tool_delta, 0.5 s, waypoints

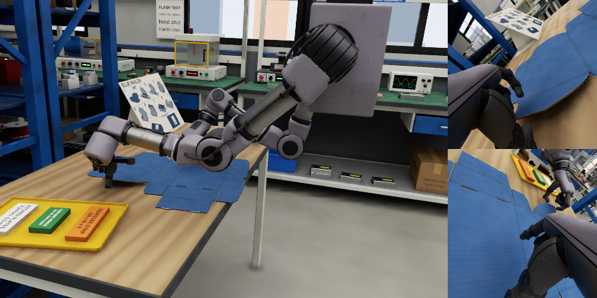R -87 457 1306, -4 100 1, -68 -2 -74, 69, tips 15 -12 123, 25 101 126, 5 44 74, -11 40 67, -27 38 59. L -347 473 1120, -13 95 30, 18 32 -93, 28, tips 15 -17 108, 24 -76 109, 5 -44 74, -11 -40 66, -27 -38 59. Base. Camera 498, 1 30 95, 100 -4 0

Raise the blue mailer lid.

R555450520499499494501t500500501i500503499m500500501r500500501l500500500 L502500506496497508501t500500500i500500500m500500500r500500500l500500500 B500500500
